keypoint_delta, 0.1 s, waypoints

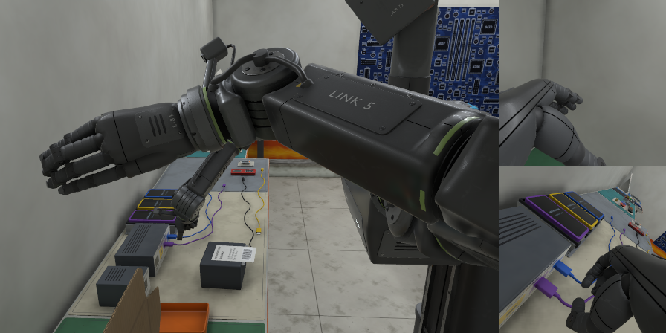R -213 610 1072, -18 98 8, -5 -9 99, 7, tips 14 25 90, 15 54 91, 5 37 62, -8 34 56, -18 33 50. L -165 140 414, -67 57 47, 67 19 72, 81, tips 13 10 103, 18 -89 104, 3 -89 105, -11 -90 102, -24 -88 86. Base. Camera 681, 0 34 94, 100 1 0

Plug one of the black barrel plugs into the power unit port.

R521480500489498500478497488t500500500i500500500m500500500r500500500l500500500 L499500500500500501500500500 B500500500
